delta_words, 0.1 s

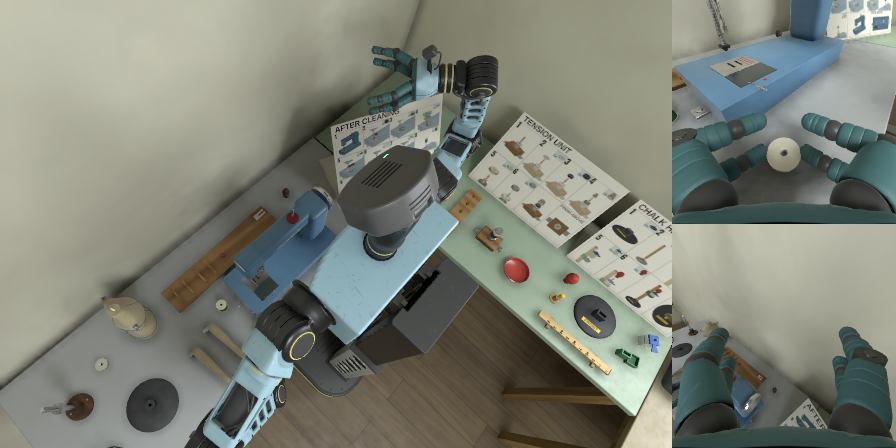R 167 670 627, -95 28 12, 9 -10 99, 112, tips 19 -66 131, 19 66 131, -19 66 131, -19 -66 131. L -30 1252 189, 4 35 94, 100 0 -5, 29, tips 19 23 109, 19 -23 109, -19 -23 109, -19 23 109. Base. Camera 1290, 11 92 38, 99 -12 0

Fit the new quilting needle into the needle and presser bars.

R right 0 L left 13 up 29 away 22 ccw 6 open 1t500499500i500501500m500503499r500497498 B500500500
